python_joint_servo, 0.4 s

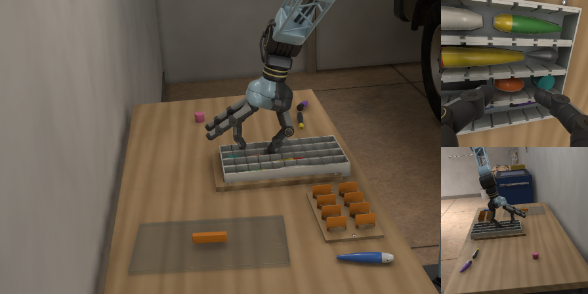R joints -27 86 -50 122 -50 -53 90, 560 -203 59, 25 -11 -96, 89 -38 27, 54, tips 0 -40 176, 30 125 157, 0 37 178, -30 125 157. Torso joints 810. Camera 1320 1208 723, -39 -84 -38, -89 45 -7
arm.servo_j([-0.466, 1.505, -0.869, 2.136, -0.867, -0.918, 1.577])
arm.gripper.move(0.054)
arm.move_thumb(0.000, -0.040, 0.176)
arm.move_index(0.030, 0.125, 0.157)
arm.move_middle(0.000, 0.037, 0.178)
arm.move_ring(-0.030, 0.125, 0.157)
torso.move(0.810)

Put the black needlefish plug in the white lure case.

arm.servo_j([-0.383, 1.398, -0.869, 2.219, -0.977, -0.836, 1.821])
arm.gripper.move(0.077)
arm.move_thumb(0.000, -0.053, 0.176)
arm.move_middle(0.000, 0.050, 0.178)
torso.move(0.809)
